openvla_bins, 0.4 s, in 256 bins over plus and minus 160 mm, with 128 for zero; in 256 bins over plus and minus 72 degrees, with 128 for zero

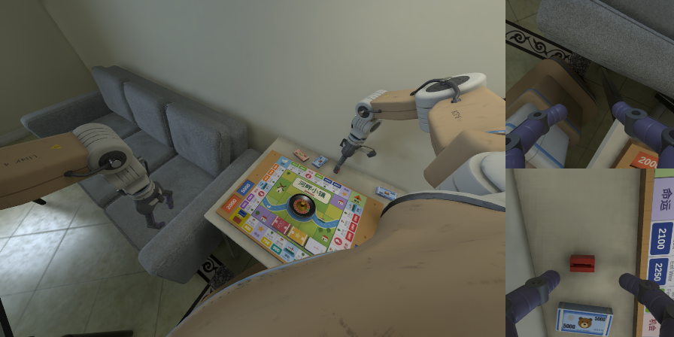R 396 -14 769, 0 63 78, -67 58 -47, 57, tips 0 -37 146, 0 37 146. L -284 150 553, 0 63 78, 15 -77 62, 43, tips 0 30 146, 0 -30 147. Base. Camera 641, 0 -63 -78

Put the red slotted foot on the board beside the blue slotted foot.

128 130 131 128 128 128 114 128 129 128 128 126 128 128 128 128 128 128 128 88 128 128 128 128 128 128 128 128 128
